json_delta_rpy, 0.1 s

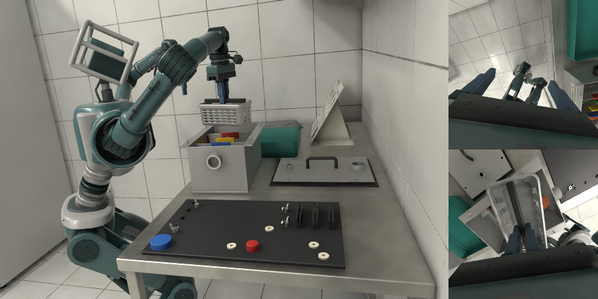R 409 -158 303, 0 0 -100, -78 -63 0, 12. L 327 330 302, 0 0 -100, 49 -87 0, 110. Base. Camera 64 -1292 464, 27 92 -27, 95 -30 -10

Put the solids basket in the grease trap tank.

{"right": {"grip": 0.00}, "base": {"forward": 6.8, "left": -0.3, "turn_left": 3.2}}
